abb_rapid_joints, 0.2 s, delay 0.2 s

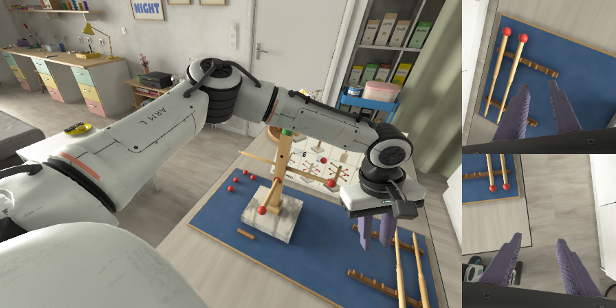R joints 113 70 -88 126 -81 97 -124, 393 -290 343, 24 0 -97, 0 -100 0, 54. L joints 100 18 -111 80 105 -57 101, 550 16 187, 13 -27 -96, -67 68 -28, 30. Torso joints 400. Base. Head 45 36. Camera 132 62 625, 57 57 -59, 71 -71 0
T_ROB_R: MoveAbsJ [112.7,70.3,-87.7,125.9,-81.4,96.7,-123.7], vmax, fine, tool0;
T_ROB_R: g_MoveTo 54.0;
T_ROB_L: MoveAbsJ [100.1,18.3,-111.1,79.8,105.4,-57.4,100.7], vmax, fine, tool0;
T_ROB_L: g_MoveTo 29.8;
Set_torso [399.8];
Set_base [0.0,0.0,0.0];
Set_head [45.1,35.9];

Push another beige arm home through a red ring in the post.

T_ROB_L: MoveAbsJ [87.5,8.1,-107.9,66.4,102.1,-52.2,76.0], vmax, fine, tool0;
Set_base [-0.1,0.0,0.0];
Set_head [45.1,36.0];
